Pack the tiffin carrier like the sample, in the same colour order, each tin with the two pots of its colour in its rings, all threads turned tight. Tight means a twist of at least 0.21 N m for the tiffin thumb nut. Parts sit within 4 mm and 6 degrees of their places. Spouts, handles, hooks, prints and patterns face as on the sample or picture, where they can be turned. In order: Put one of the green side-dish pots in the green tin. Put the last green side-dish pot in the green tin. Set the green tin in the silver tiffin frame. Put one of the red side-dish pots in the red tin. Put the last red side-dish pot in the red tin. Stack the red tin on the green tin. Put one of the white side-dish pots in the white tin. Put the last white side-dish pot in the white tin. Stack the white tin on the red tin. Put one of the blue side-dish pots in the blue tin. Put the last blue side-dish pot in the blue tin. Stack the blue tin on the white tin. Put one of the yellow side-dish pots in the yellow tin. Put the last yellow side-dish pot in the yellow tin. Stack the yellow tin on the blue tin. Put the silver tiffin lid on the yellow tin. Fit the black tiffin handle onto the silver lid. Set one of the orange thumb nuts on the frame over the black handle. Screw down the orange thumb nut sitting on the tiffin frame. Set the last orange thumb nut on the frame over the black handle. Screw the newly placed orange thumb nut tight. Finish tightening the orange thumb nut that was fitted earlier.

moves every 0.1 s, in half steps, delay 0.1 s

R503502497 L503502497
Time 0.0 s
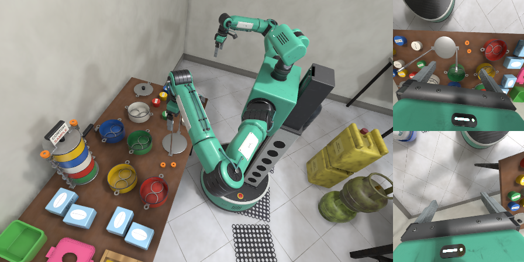C551 R570684581501600501459501409110e662643607 L504664397498600499460498408110e549634313

R503496497 L503496497
R503490500e463482502 L504490499e478460524
R503480500e463470502 L504480499e478450524
R504470499e463460502 L506470498e480440522
R503460497e463452502 L506460498e480432522
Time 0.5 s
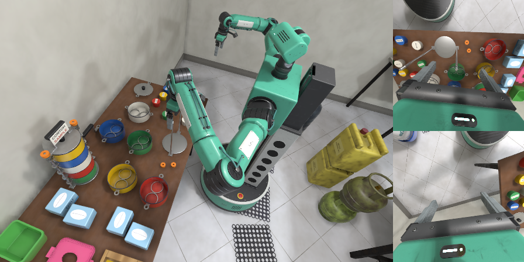C551 R571679581501600500459501409110e662639607 L504659396498600499460498408110e549630313

R503452497e463446502 L504450499e479424525
R502448499e460446502 L503446497e478424526
R503452500e460450502 L503452497e478428526
R504458499e461452504 L504458499e478430524
R504460499e463450502 L504460499e478428524
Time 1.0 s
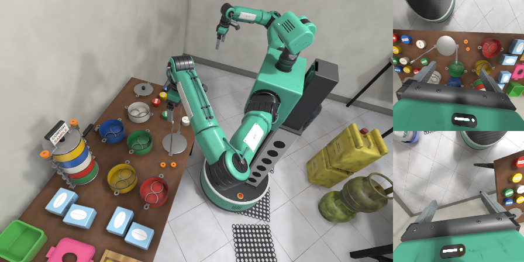C551 R570667581501600500459501409110e662628607 L504647396498600499460498408110e549618313

R503458497e463446502 L504456499e478426524
R503456497e460446502 L504456499e479426525
R503460497e460452502 L506462498e478430524
R503460500e460452502 L505460496e478428524
R503458500e460448502 L503456497e476426525
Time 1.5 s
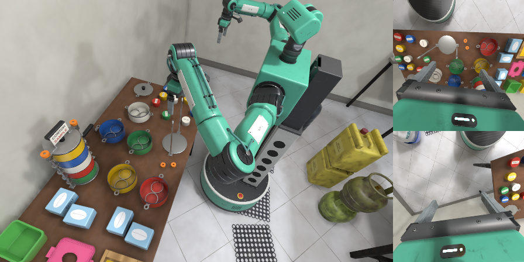C551 R570657580501600500459501409110e662617607 L504637396498600499460498408110e549608313

R503454500e460446502 L504454499e478424526
R503460497e460450502 L504460499e478428526
R503464497e460454502 L506462498e476432525
R503462497e459452503 L506460498e476430525
R504458499e460448502 L504458499e476424525
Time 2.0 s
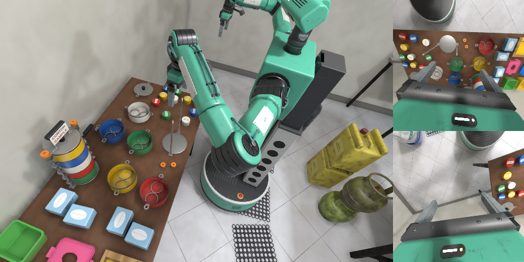C551 R570645580501600500459501409110e662606607 L504625397498600499460498408110e549597313

R504458499e460446502 L503458497e478424526
R504462499e459450503 L506462498e478428526
R503460497e457452502 L506460498e475428526
R502456499e457448502 L504456499e475424526
R503458500e457446502 L503456497e476424528
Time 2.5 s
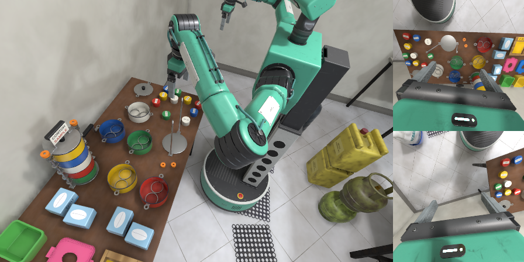C551 R570635580501600500459501409110e663595607 L504615397498600499460498408110e549586312

R504462499e457450502 L506460498e476426528
R504464499e457452502 L506464498e475428526
R503468497e457450502 L506468498e475428526
R503478497e457458502 L505478496e476436525
R504488499e456474503 L505488496
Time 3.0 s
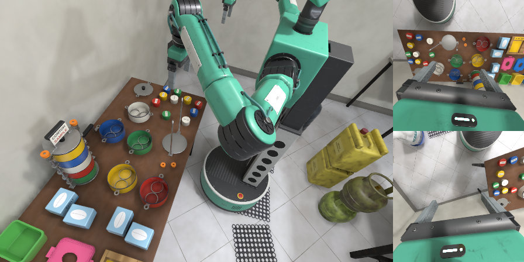C551 R570626580501600500459501409110e663585607 L504606396498600499460498408110e549577312

Re456486503
hold
hold
hold
hold
B502506503
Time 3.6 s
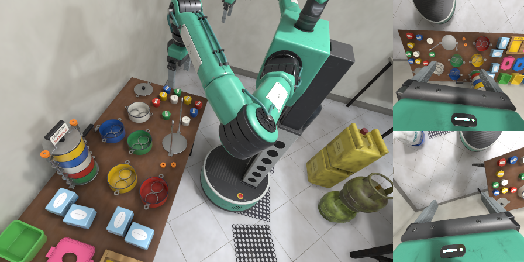C551 R570626581501600500459501409110e663585607 L503606396498600499460498408110e549576312

B506515508
B510525514
B514534519
B517543524
B519551528
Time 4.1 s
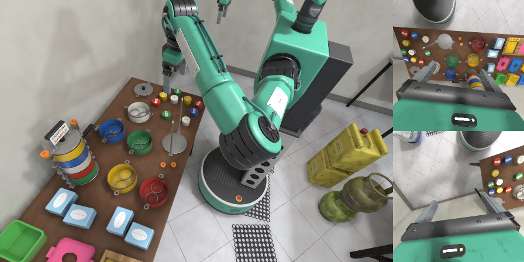C551 R552626566501600500464501407110e643584598 L496606379498600499465498406110e546576296

B521556532
B523561535
B524564536
L501498502 B524566537
B524566537
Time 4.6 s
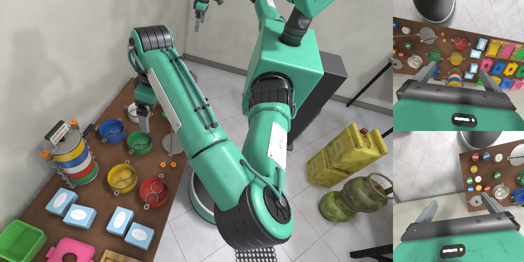C551 R520625530501600501475502403110e601585571 L485606337498600500476499403110e541574261

B524565536
B523562531
B519556530
B516550530
B515543527
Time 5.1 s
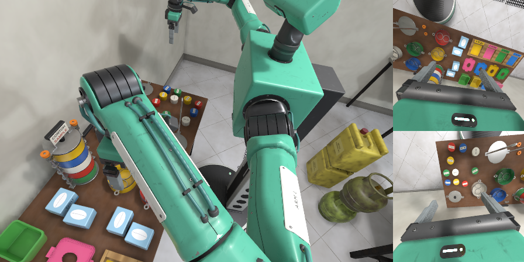C551 R490625491500600501487501401110e560583540 L478605295498600499487499401110e541573227

B514533520
B511522513
B507512507
hold
hold
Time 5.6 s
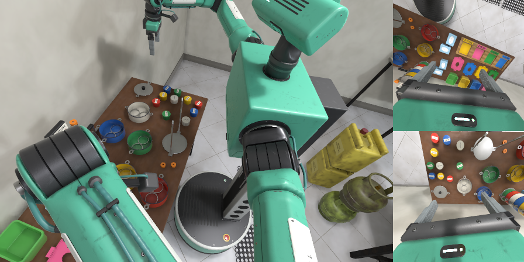C551 R473627474501600501492501400110e547584528 L472606278499600498493498400110e540572215

hold
hold
hold
hold
hold
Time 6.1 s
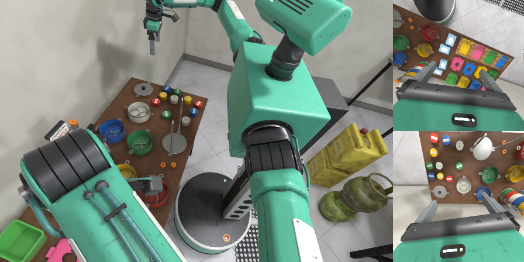C551 R473627473501600501493501400110e546583528 L473606277499600499493499400110e540572215

hold
hold
hold
R504522499500506500460
R509550498500512500460
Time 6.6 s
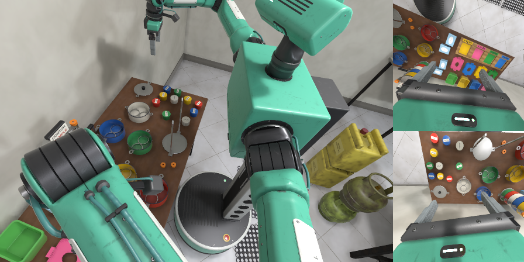C551 R474627473501600501492501400109e547584528 L473606277499600499493499400110e540572215

R516580497500524500464
R519602495498534501500
R520620493498544501500
R522628495500554500500e503526503
R520630493500560500500e496524501
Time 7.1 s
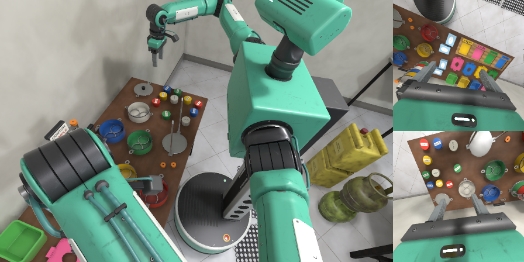C551 R478652472501600500464501407064e549592530 L473606277499600499493499400110e540572215

R520630493498564501500e492526499
R522630492498566501500
R523630494500566503500
R522630495501564502500
R520628493498562501500e464532488
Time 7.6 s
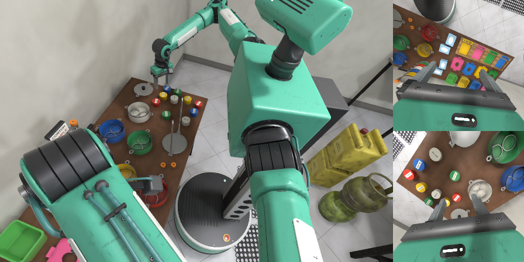C551 R483687470501600500418501443064e545600529 L473606277499600499493499400110e540572215

R520626493498556501500e463536487
R519618495500548503500e464542485
R519602495500538500500
R515582496500528500500
R510558497501518502500
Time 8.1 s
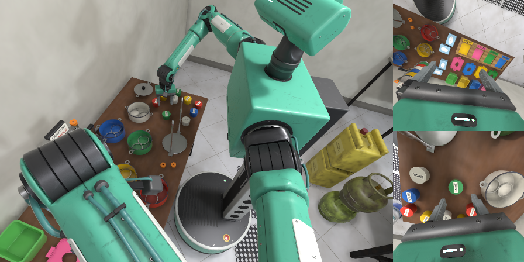C551 R488719468501600500401501485064e537610525 L473606277499600499493499400110e540572215

R509540498500510503500
R506518498
R503506500500502500500
hold
hold
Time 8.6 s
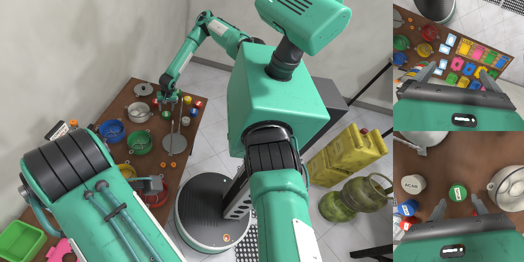C551 R489725468500600500401500490064e535613524 L473606277499600499493499400110e540572215

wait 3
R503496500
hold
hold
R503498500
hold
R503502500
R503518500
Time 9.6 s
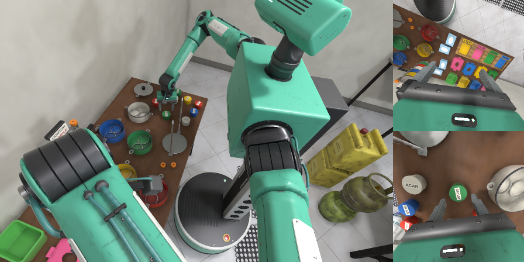C551 R489725468500600500401500490064e535613524 L473606277499600499493499400110e540572215

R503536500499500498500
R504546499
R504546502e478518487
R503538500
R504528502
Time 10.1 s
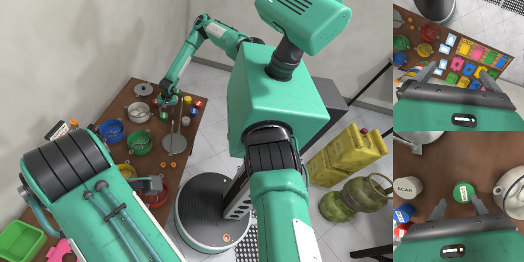C551 R489734468500600500401500490064e532616522 L473606277499600499493499400110e540571215

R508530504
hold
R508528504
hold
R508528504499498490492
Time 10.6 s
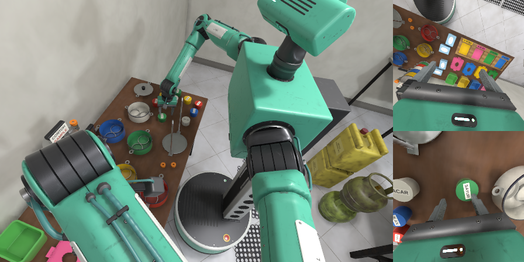C551 R489734468497600499401496490063e533617522 L473606276499600499493499400110e540571215

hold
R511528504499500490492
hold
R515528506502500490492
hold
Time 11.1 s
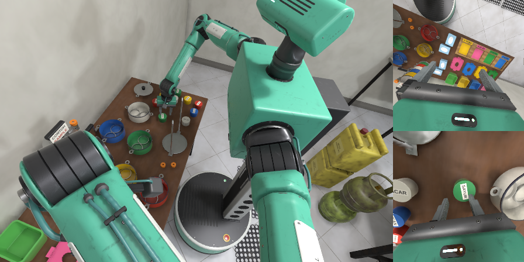C551 R488734468496600498401496489043e532617522 L473606276499600499493499400110e540571215

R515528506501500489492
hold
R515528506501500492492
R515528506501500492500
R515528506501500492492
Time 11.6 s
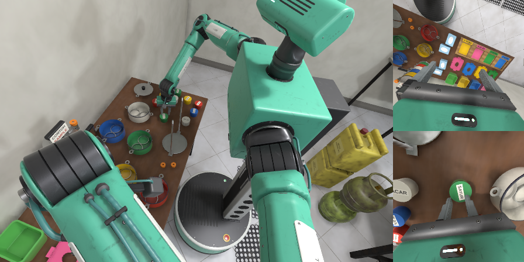C551 R488734467497600499401496489032e532617522 L473606276499600499493499400110e540571215

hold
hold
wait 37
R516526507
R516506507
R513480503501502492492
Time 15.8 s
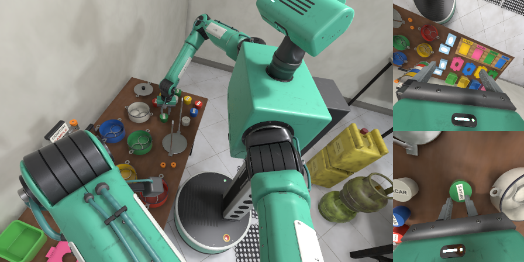C551 R489734468498600499401498489025e533616523 L473606276499600499493499400110e540572215

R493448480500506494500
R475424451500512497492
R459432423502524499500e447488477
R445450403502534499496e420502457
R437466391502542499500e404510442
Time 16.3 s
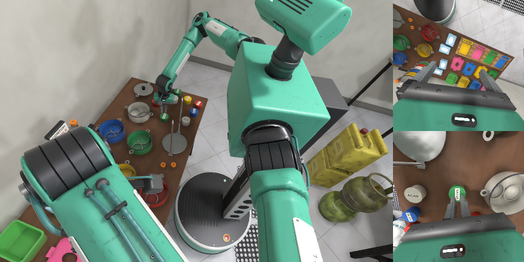C551 R483720456500600499400500502004e524614519 L473606277499600499493499400110e541572215

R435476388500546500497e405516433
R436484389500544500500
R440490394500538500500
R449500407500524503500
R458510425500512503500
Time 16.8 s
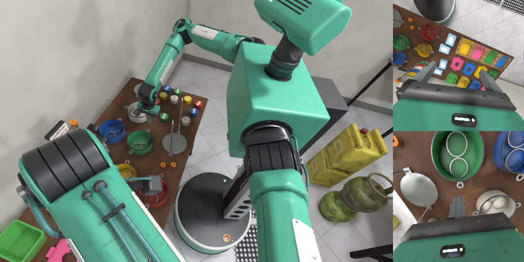C551 R465716428501600500407501538000e502619500 L473606277499600499493499400110e541572215

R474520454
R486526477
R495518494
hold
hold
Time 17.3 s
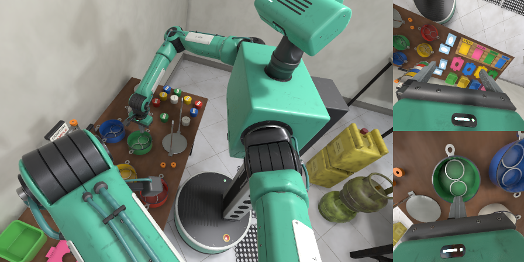C551 R460720419500600500408500540000e497623493 L473606277499600499493499400110e541572215

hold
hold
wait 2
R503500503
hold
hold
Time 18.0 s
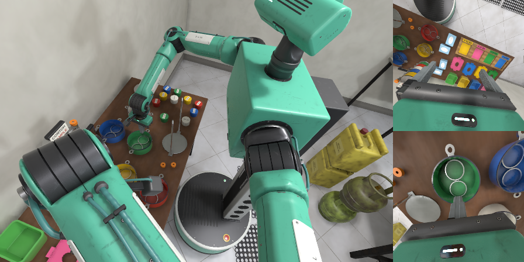C551 R460720419500600500408500540000e497623493 L473606277499600499493499400110e541572215

hold
R511502519500492500540
R525504539500482500540e519486529
R540506566500464500540
R549506584500448500537
R559508599500430500500
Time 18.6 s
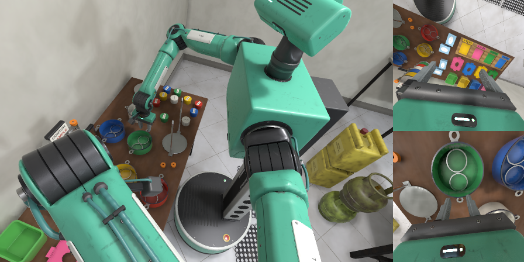C551 R466722429500600500403500522056e505620502 L473606277499600499493499400110e541572215

R565510605500418500500
R563510604500418500500e569470560
R558508595500426500500e562468550
R548506580502442499500
R538506564502458499500
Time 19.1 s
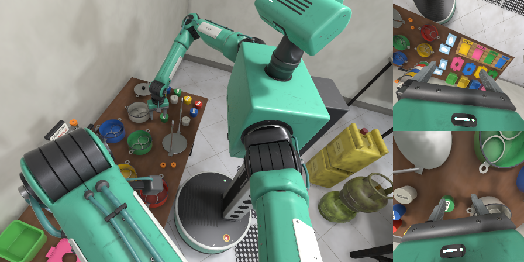C551 R482724456500600500412500453065e522612518 L473606277499600499493499400110e541572215

R529506547500474500500e545500525
R521502532500484500500e539510519
R514500517
hold
hold
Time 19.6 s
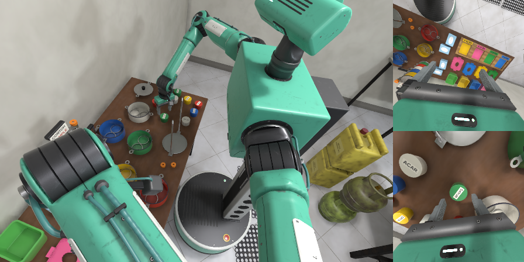C551 R487725464500600500419500441065e530613522 L473606277499600499493499400110e540572215

hold
hold
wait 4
R502498499
hold
R502498499
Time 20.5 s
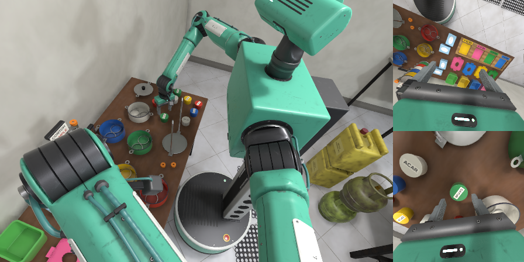C551 R486725463500600500419500441065e530613522 L473606277499600499493499400110e540572215

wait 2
R502520499
R502538499
R503548500499500498500
R501548502
R502538499
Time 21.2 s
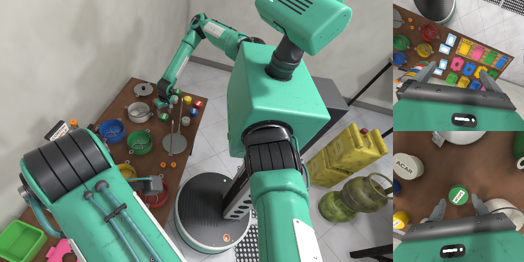C551 R486733463501600500419501441065e527617519 L473606277499600499493499400110e540572215

R503526500
R503512500
hold
hold
R500498500500500500492
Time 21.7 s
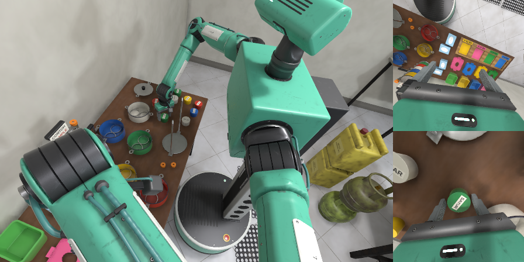C551 R487738463501600499419501441064e526620518 L473606277499600499493499400110e541572215

hold
R501498502500500500492
hold
R503498500500500500492
hold
R502494499
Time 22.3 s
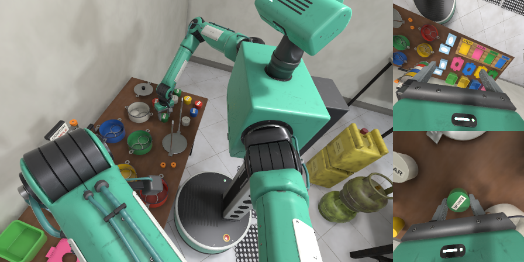C551 R487738463501600499419501441052e526619518 L473606277499600499493499400110e541572215

R500476500
R499454498
R492434481500508500500
R481422461500520500500e486470499
R463430434500546500500
